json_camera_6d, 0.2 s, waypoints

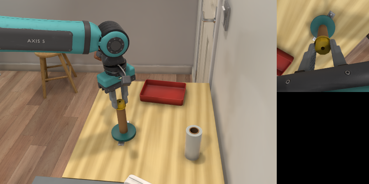R -61 33 848, 6 80 59, -78 40 -47, 30. Camera 669, -6 -80 -59
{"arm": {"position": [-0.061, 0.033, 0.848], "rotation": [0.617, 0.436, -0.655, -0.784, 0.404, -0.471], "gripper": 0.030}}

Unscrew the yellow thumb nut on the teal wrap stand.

{"arm": {"position": [-0.061, 0.033, 0.848], "rotation": [0.998, -0.061, -0.018, 0.021, 0.590, -0.807], "gripper": 0.021}}
